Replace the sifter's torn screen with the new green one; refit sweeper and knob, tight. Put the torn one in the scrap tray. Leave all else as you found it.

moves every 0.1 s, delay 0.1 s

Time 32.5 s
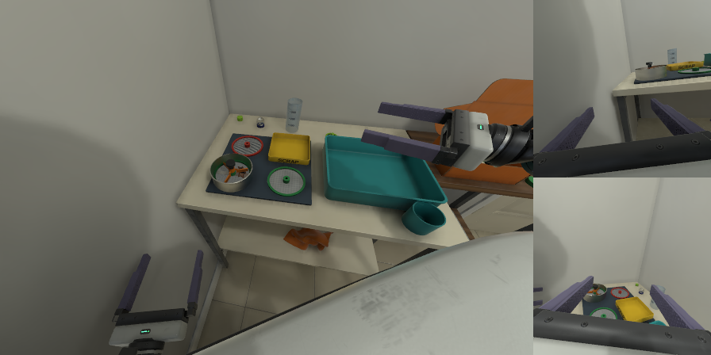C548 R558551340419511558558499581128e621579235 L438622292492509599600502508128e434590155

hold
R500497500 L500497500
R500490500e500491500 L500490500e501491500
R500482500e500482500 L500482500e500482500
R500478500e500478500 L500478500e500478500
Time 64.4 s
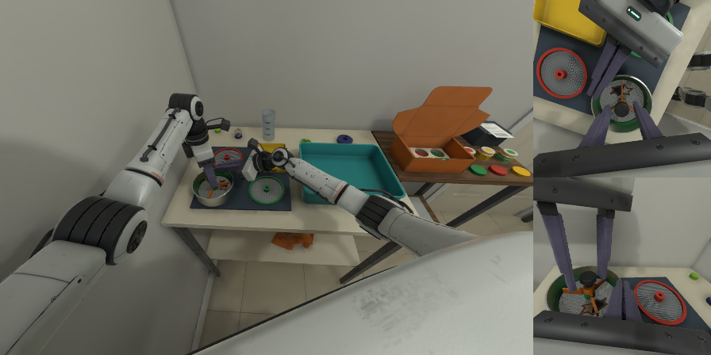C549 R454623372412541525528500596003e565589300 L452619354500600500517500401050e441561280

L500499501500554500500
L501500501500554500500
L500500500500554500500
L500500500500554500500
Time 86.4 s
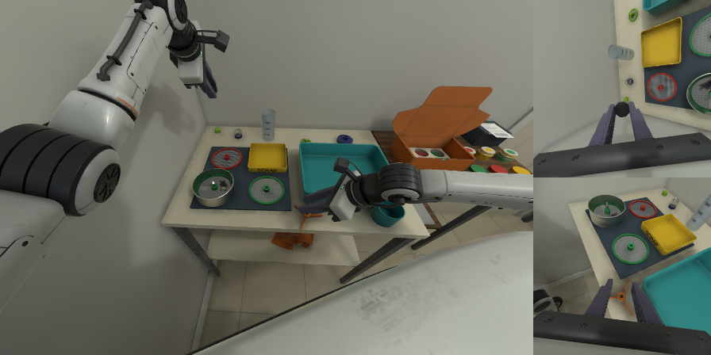C549 R526616328451581534557500582042e628549278 L458560396502577564504563423030e444535285

R450495517501494502500
R449498517501494501500e458550530
R449499516501494501500
R449499517501494502500
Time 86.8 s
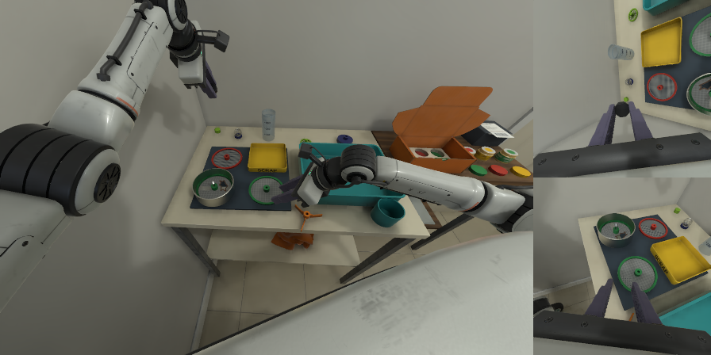C549 R501614337446579529548501588042e610571291 L458560396502577563504563423030e444535285

R450500517501494502500
R450500516501494502500
R450499516501495502500
R451499517502495502500
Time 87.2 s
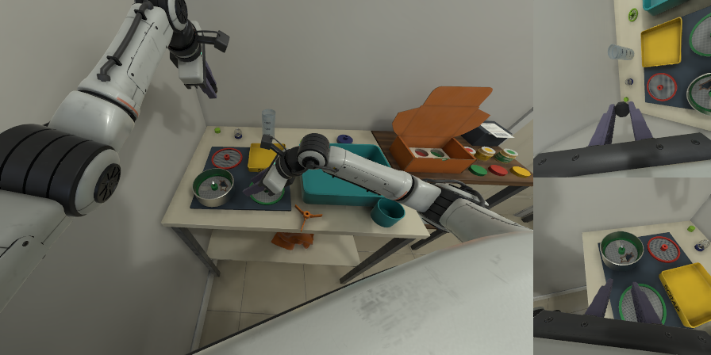C549 R479614344442577524539501592042e589579301 L459560396502577563504563423030e444535285

R452502517502495502500
R455504516501495502500
R466504512
R479504508501499501500
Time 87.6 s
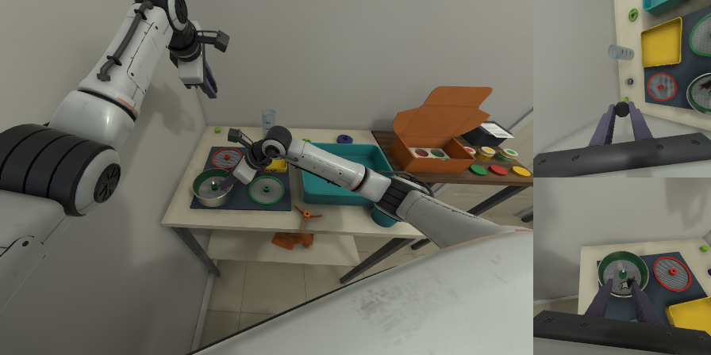C549 R462615350439576521534501594042e571580307 L458560396502577563504563423030e444535285

R491502504
hold
hold
hold
R495507502
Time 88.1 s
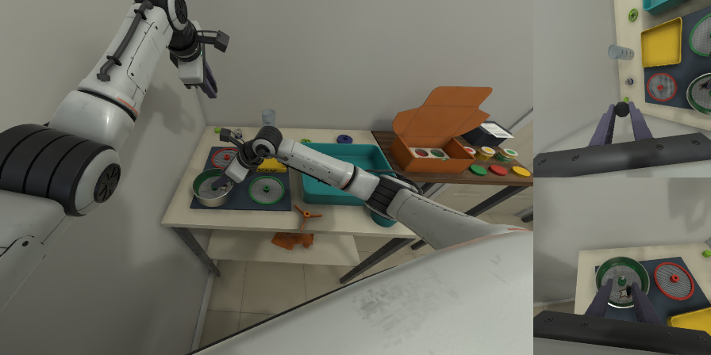C549 R460616351439576522533500594042e569580307 L459560396502577563504563423030e444535285

R490514504
R486520505
R484522506
R486518506
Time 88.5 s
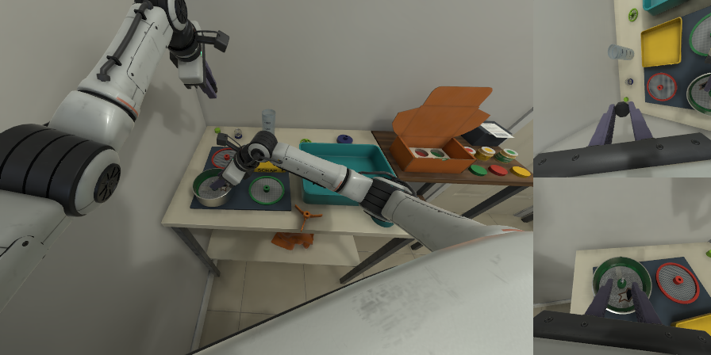C549 R454624353438576522533500594042e563582307 L459560396502577563504563423030e444535285

R490512504
R495506502
R498503501500500500460
R498502500500500501460
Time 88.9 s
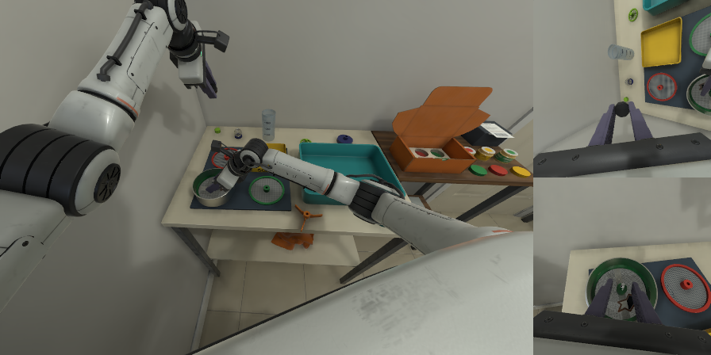C549 R451628354438576522533500594042e560583306 L459560396502577563504563423030e444535285

R498501500500500501460
R500501500500500500460
R500500500
hold
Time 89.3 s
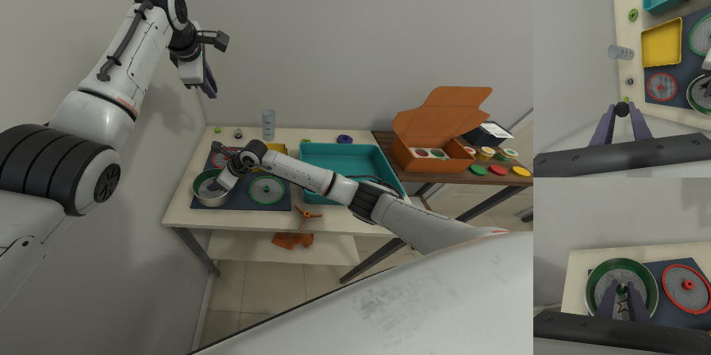C549 R451628354438575522533500594022e559583306 L459560396502577563504563423030e444535285

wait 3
R500493500
R500484500
R500472500
R503466502500501500500
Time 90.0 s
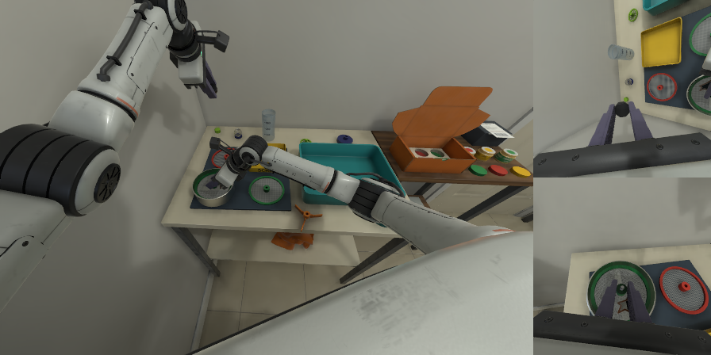C549 R451619354438575522534500594022e560581308 L459560396502577563504563423030e444535285

R514473512500503500500
R526485524500506500500
R533494531499508500500
R537498534500509500500
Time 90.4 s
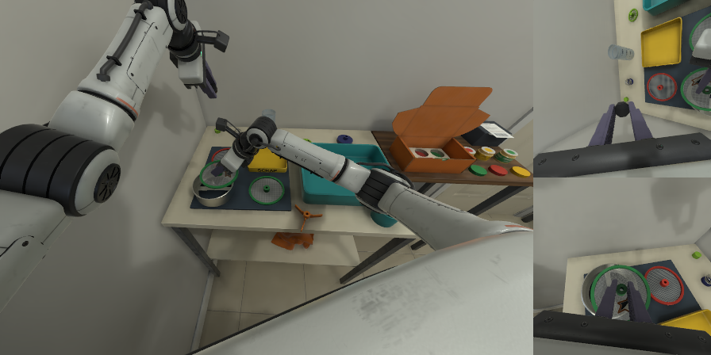C549 R461613363440575527541501591022e566577310 L459560397502577563504563423030e444535285

R538501535500510500500
R539502535500510500500
R539501535500509500500
R539501535501509500500
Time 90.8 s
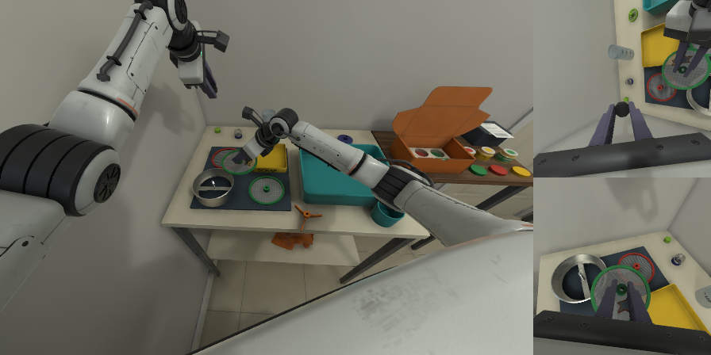C549 R478613379444575535554501584022e574575310 L459560396502577563504563423030e444535285

R538501534500510499500
R538502533500510499500
R535508532501509500500
R531515528501508500500
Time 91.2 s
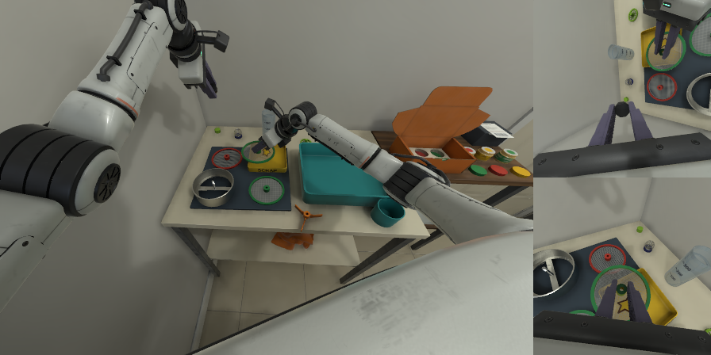C549 R495615393450575543565500576022e579573310 L459560396502577563504563423030e444535285

R520517517500505500500
R508515507500502500500
R501510501
hold
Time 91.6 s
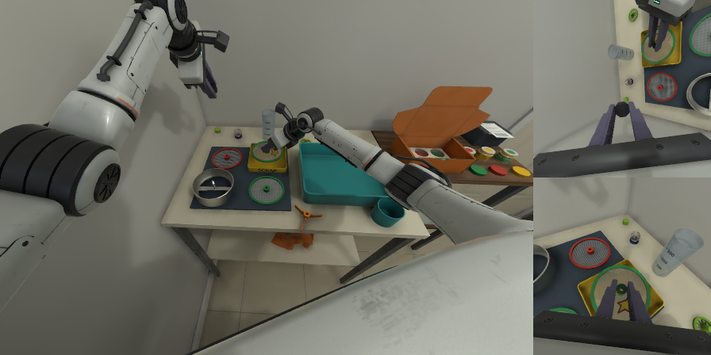C549 R500621398452575545569500573022e579574309 L458560396502577563504563423030e444535285

R500500500
hold
R500500500
R500505500
R501510499
R501514499
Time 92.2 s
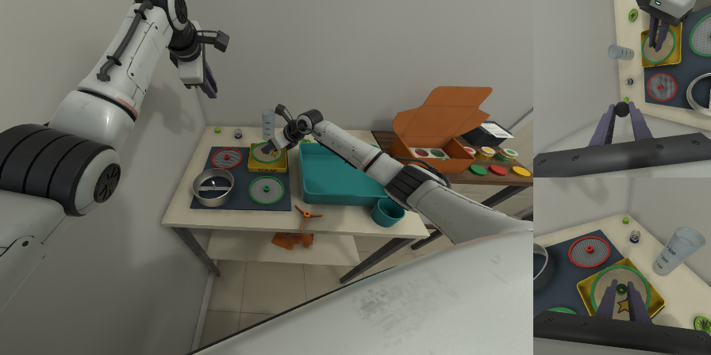C549 R500624398452575545569500573022e579575309 L459560396502577563504563423030e444535285

R501516500
R501514500
R500510499
R500505499
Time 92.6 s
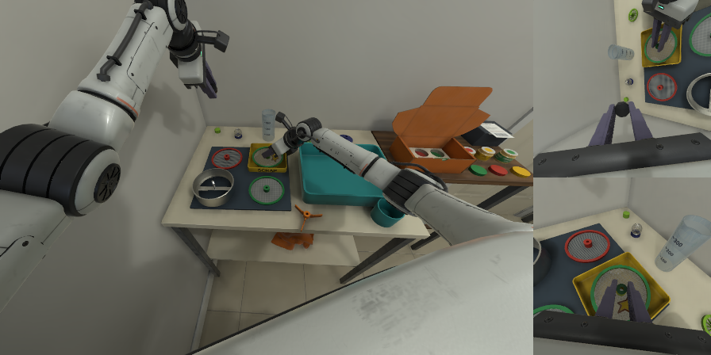C549 R501629398452575545569500573022e578577308 L459560396502577563504563423030e444535285

R500502500500500500519
R500501501
R500501500
hold
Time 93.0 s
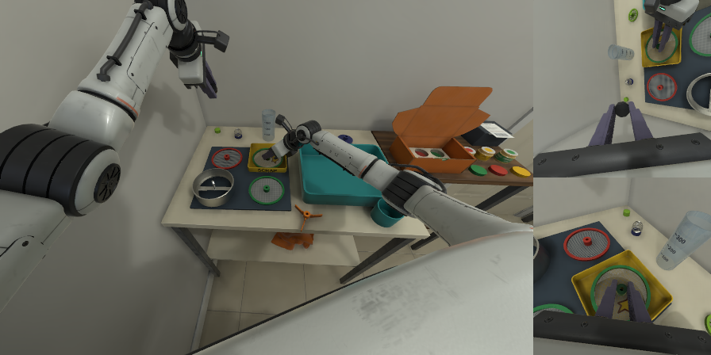C549 R501630398452575545569500573023e578577307 L459560396502577563504563423030e444535285

hold
hold
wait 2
R501493499
R503484497
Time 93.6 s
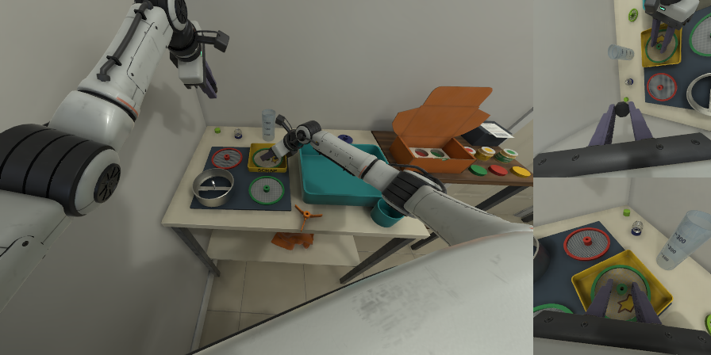C549 R501629398452575545569500573041e579577307 L459560396502577563504563423030e444535285

R505473491
R507466482500499499500
R506471469499497499500
R505481459499496499500
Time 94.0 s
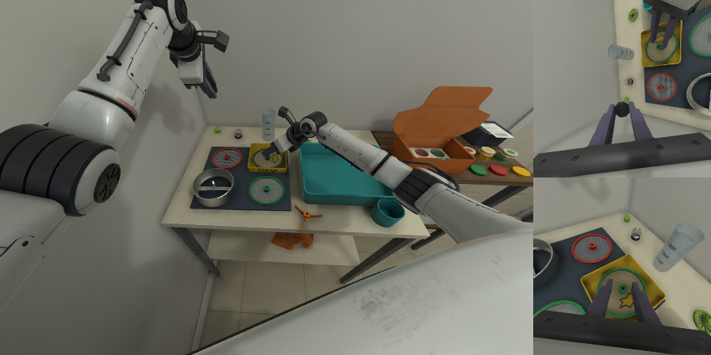C549 R503618392452576545568500573041e588574306 L459560396502577563504563423030e444535285

R504491453499496499500
R502498450498496499500
R501504449498495499500
R500509451498495499500
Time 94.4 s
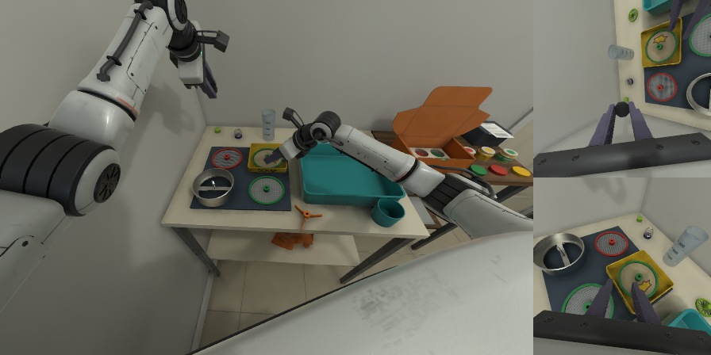C549 R504614371451577541564500577041e599574299 L459560396502577563504563423030e444535285

R496518458498496499500
R493527467499496499500
R493526480
R495518490499499500500
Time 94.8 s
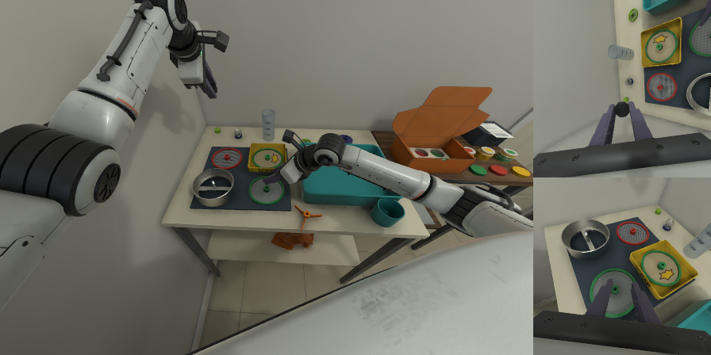C549 R503623354450578537559500581041e602577294 L458560397502577563504563423030e444535285

R497509496
R499503499
hold
hold
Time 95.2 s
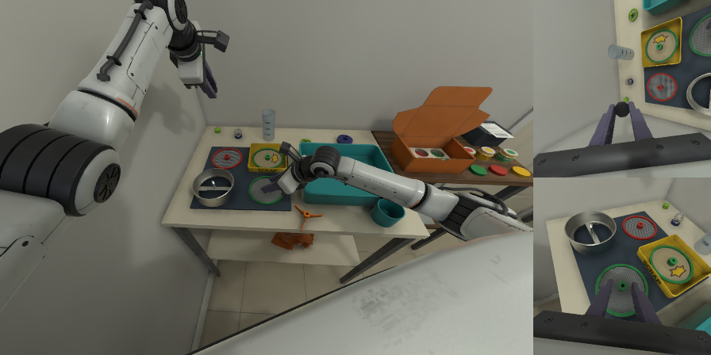C549 R502626352450579536559500581041e602578293 L459560396502577563504563423030e444535285

R498505503
R495510505500499500500
R494511505
R495508505
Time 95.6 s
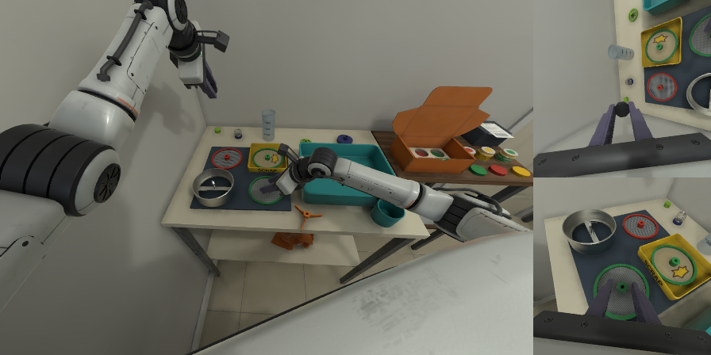C549 R500630354450579536558500581041e600580294 L458560396502577563504563423030e444535285

R497505503
R499503502500500500460
R499503501500500500460
R499502501500500500460
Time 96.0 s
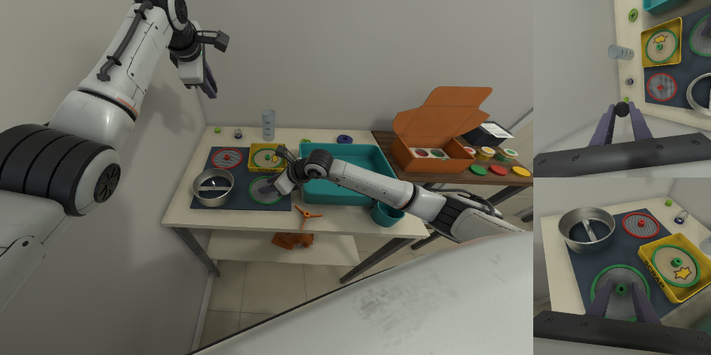C549 R499631355450579536558500581040e598580294 L459560396502577563504563423030e444535285

R500501500500500500460
R500500500
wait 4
R500492500
R499483500
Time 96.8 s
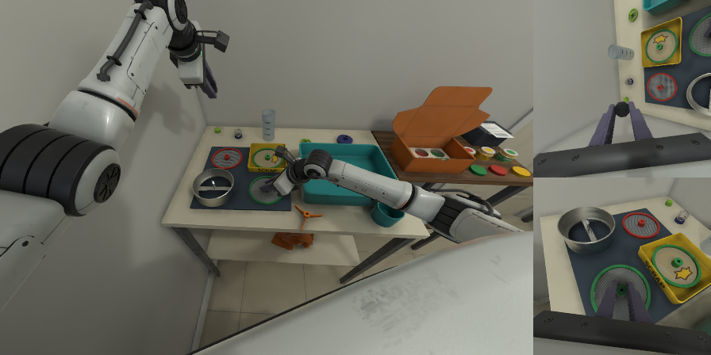C549 R499631355450579536558500581022e598580294 L459560396502577563504563423030e444535285

R493471500500498500500
R485463500500495500500
R471467499500493500500
R460477498500492500500
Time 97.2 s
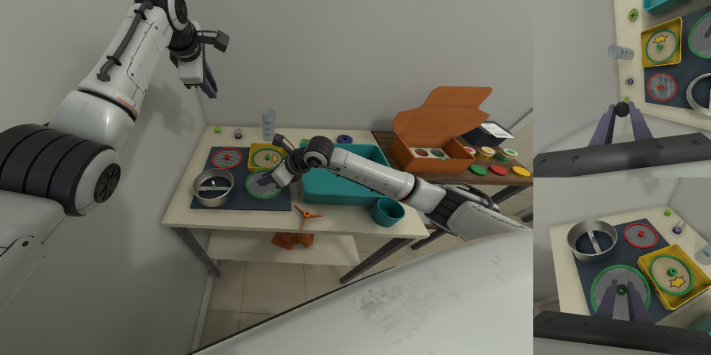C549 R494618355448578533554500584022e593577300 L458560396502577563504563423030e444535285

R454489498500492500500
R451497499500493500500
R449499499501493500500
R449499499501493500500
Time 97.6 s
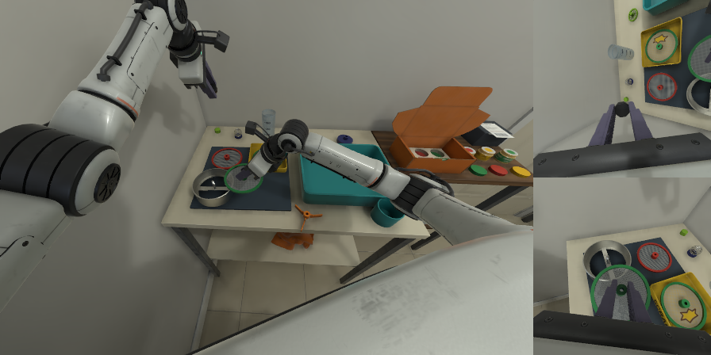C549 R470614355444579526542500591022e575578308 L459560396502577563504563423030e444535285

R452500499500494501500
R458501499500494501500
R472504499
R486507500501498500500
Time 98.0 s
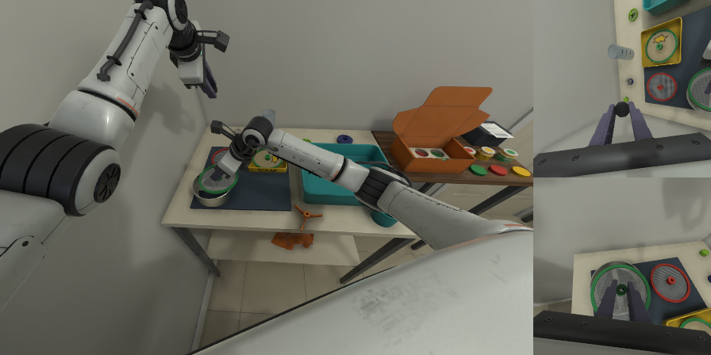C549 R453614354442579521535500594022e559577311 L459560396502577563504563423030e444535285

R495505501
hold
hold
R500503499
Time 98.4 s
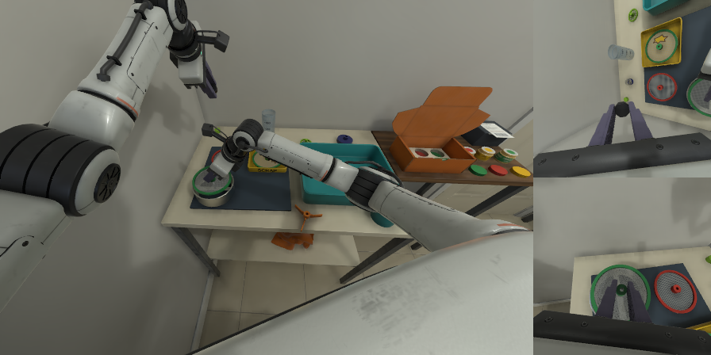C549 R451616355442579521534500594022e557577311 L459560396502577563504563423030e444535285

R500506499499500501500
R500506500
R500505500500500500500
R500504500
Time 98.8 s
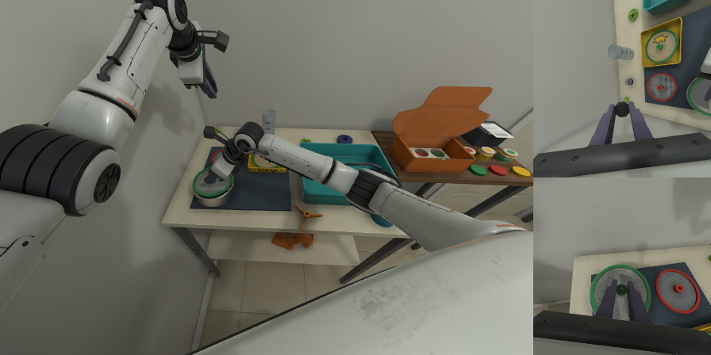C549 R451618354441578521533500594022e558578310 L459560396502577563504563423030e444535285

R500503500
hold
hold
hold
R500505500
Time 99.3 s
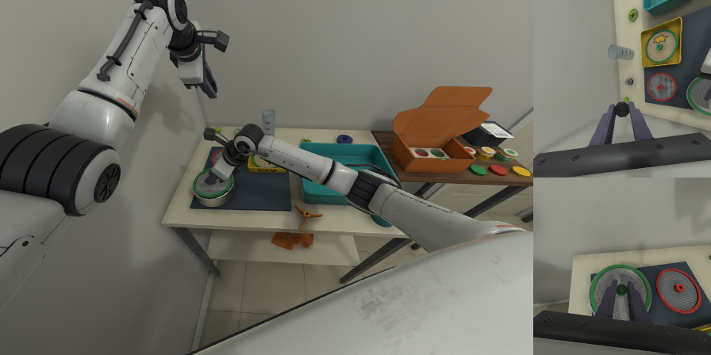C549 R451619354441578521534500594022e558578310 L459560396502577563504563423030e444535285

R500510500
R500513500
R500514500
R500513500
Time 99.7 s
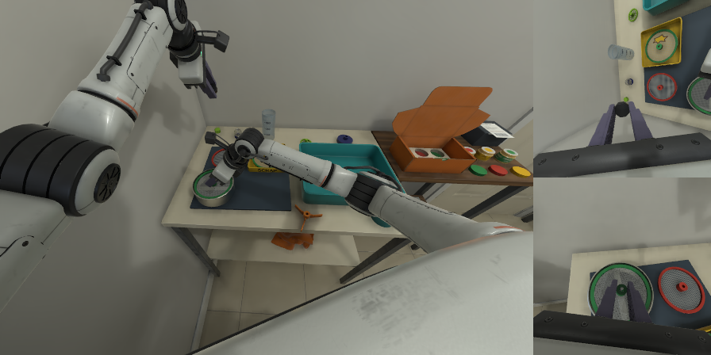C549 R451624355441578521534500594022e557580308 L459560396502577563504563423030e444535285

R500511500
R500507500
R500503500500500500520
R500501500
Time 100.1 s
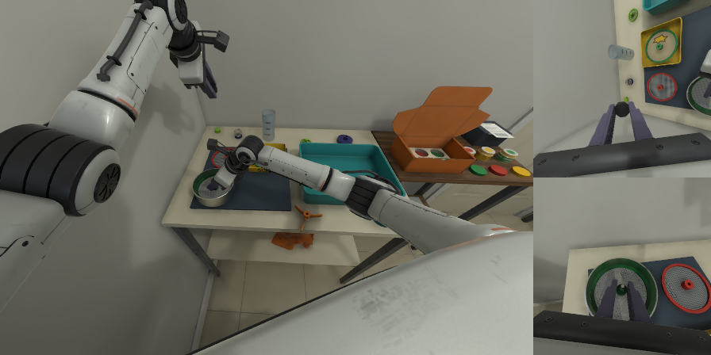C549 R451628354441578521534500594022e557581308 L459560396502577563504563423030e444535285

R500501500
hold
hold
hold
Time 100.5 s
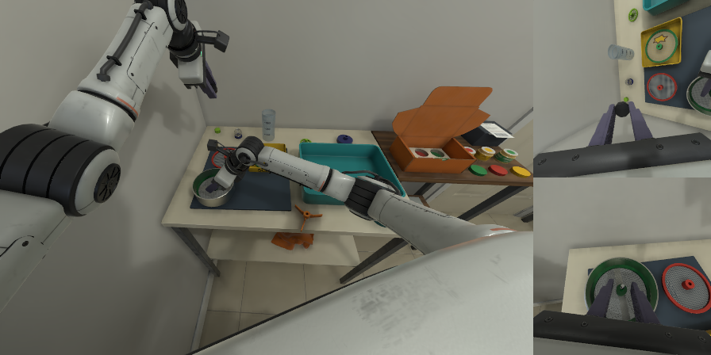C549 R451628354441578521533500594042e557581308 L459560396502577563504563423030e444535285

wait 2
R502492499
R506483498
R515473495500501500500
R525468491500502500500
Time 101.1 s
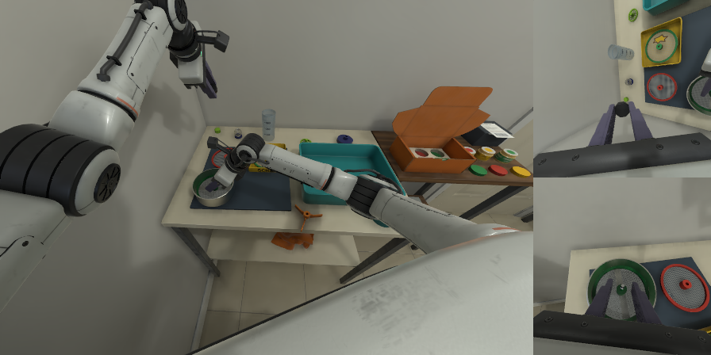C549 R454621353442578521534500594042e561580309 L459560396502577563504563423030e444535285

R537477487499503499500e534500497
R545490483499504499500
R549497482499505499500
R550500482499505499500
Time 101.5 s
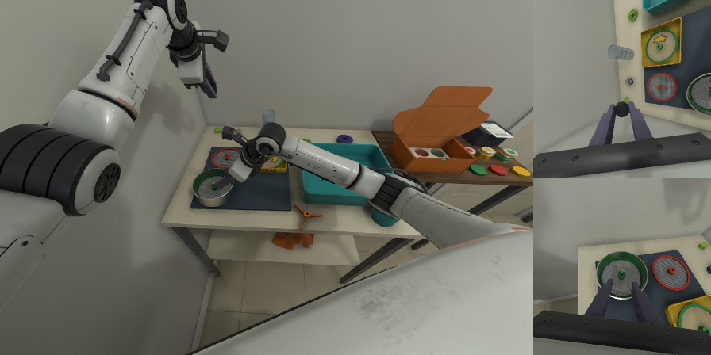C549 R470614347443579524539500592042e579580305 L459560396502577563504563423030e444535285

R550501482499505499500
R550501482499505499500
R550501482499505499500
R550501481499505499500
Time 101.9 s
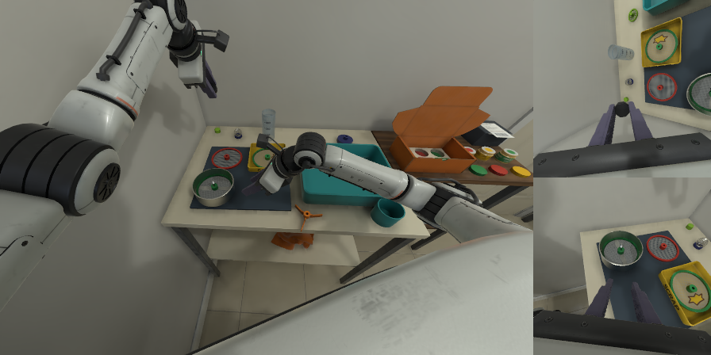C549 R492614339446580528546500589042e600576296 L459560396502577563504563423030e444535285

R550501481499505499500
R549502482499505499500
R549503483499505499500
R549506483499505499500
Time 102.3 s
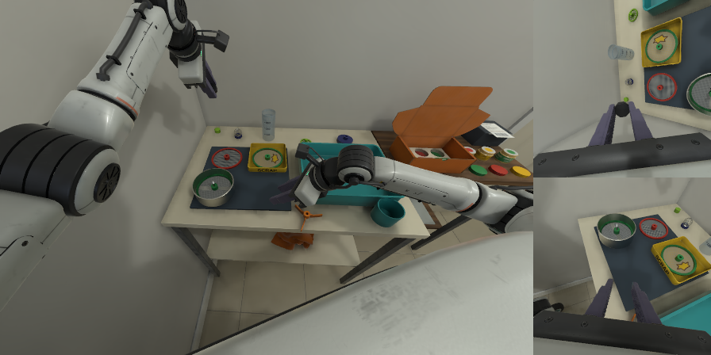C549 R514614331449580532553500585042e621562283 L459560396502577563504563423030e444535285

R544515485499504499500
R538523489500504499500
R526523493
R515517496499501500500
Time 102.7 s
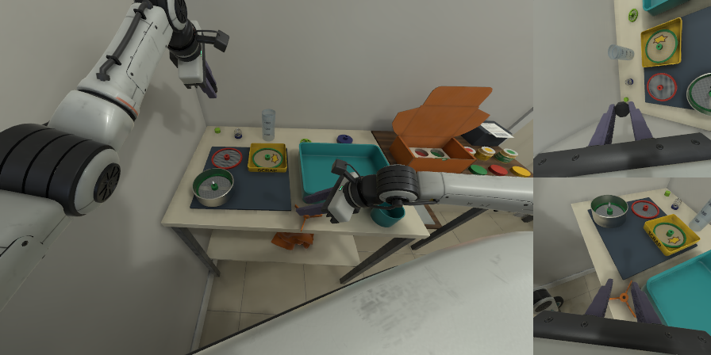C549 R532622325453581534559500581042e630542275 L459560397502577563504563423030e444535285

R507509499499501500500
R502503500
hold
hold
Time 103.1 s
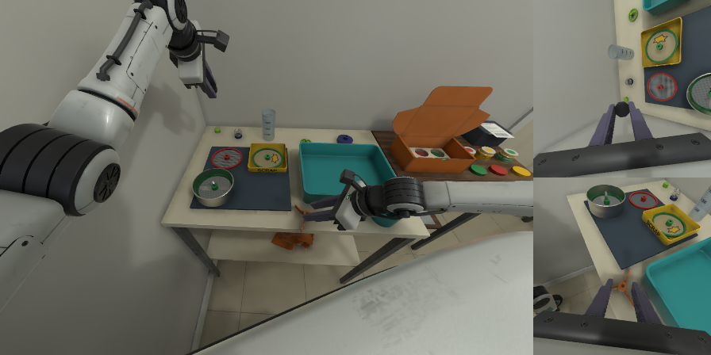C549 R535625324453581534560501580042e630541275 L458560396502577563504563423030e444535285

R498505503
R496510505501500499500
R495511505
R495509505
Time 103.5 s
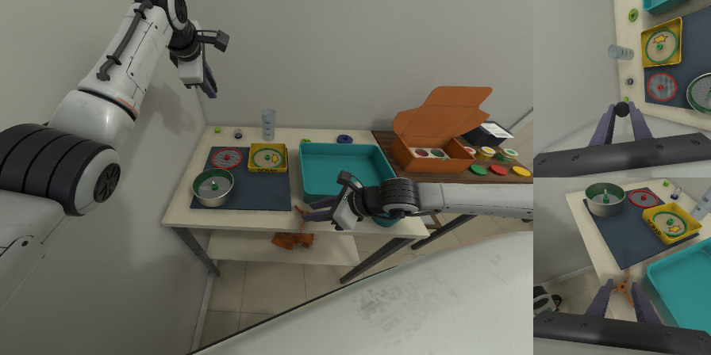C549 R533628326453581535559500580042e629547275 L459560397502577563504563423030e444535285

R497506503
R499503502500500500460
R499502501500500500460
R499501500500500500460
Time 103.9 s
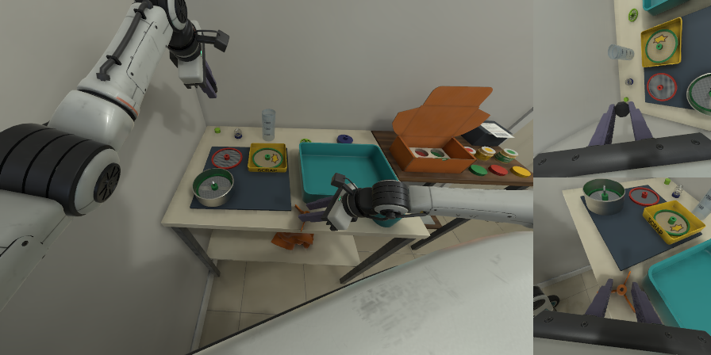C549 R532630327453581535559500580042e629550275 L459560396502577563504563423030e444535285

R500501500
R500500500500500500474
hold
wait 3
R500493500
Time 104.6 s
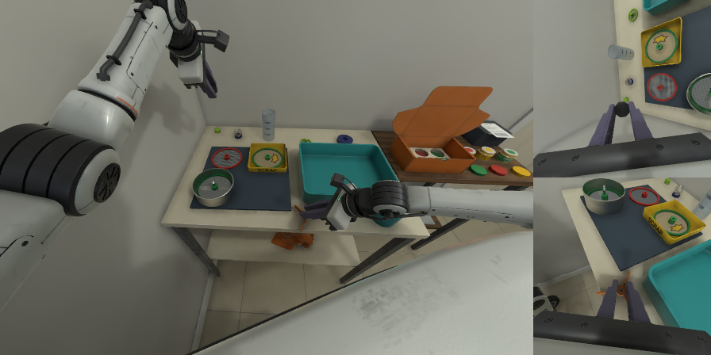C549 R532630327453581535560500580019e629551275 L459560396502577563504563423030e444535285

R498484501
R489474504500499500500
R478467507500497500500
R470466509500495500500
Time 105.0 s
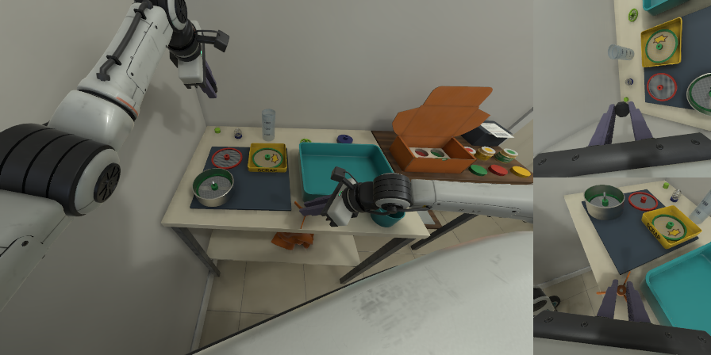C549 R529622328453581534559500581019e627552277 L459560396502577563504563423030e444535285

R464469512500495500500e476533525
R458480514500495500500
R454490515500495500500
R453497515500496500500
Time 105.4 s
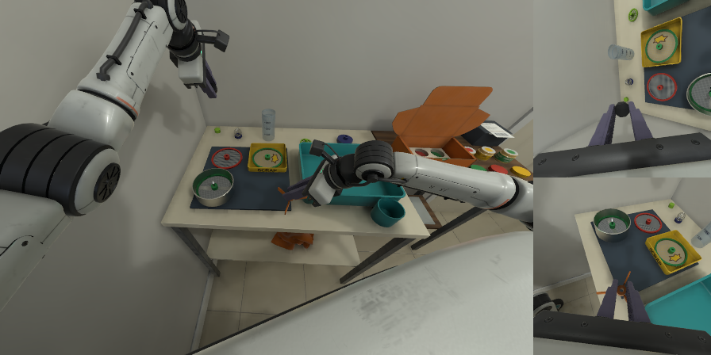C549 R509610335450582530551500586019e612568290 L458560397502577563504563423030e444535285

R453499516501496500500
R452500516501496501500
R452500516500496501500
R452499516500496501500
